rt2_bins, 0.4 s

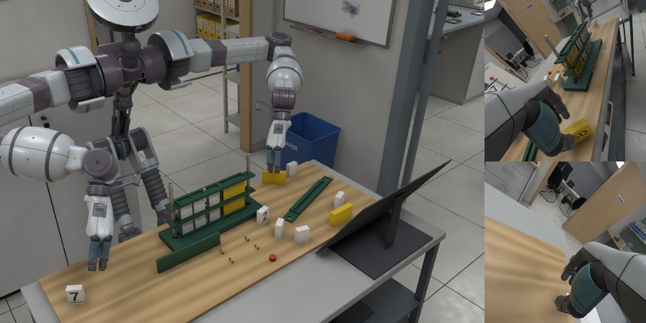R 701 -411 134, -5 -22 -97, 89 -45 6, 33, tips 21 31 153, 30 84 155, 6 85 155. L 565 320 96, 0 1 -100, -71 71 1, 33, tips 21 -31 153, 30 -84 155, 6 -85 155. Base. Camera 1683 -665 988, -69 52 -51, 60 80 0

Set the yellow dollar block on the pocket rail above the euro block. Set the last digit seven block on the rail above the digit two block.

0 124 80 107 129 138 116 184 128 128 128 128 128 128 128 128 128 128 128 128 128 128 128 184 128 128 128 128 128 128 128 128 128 128 128 128
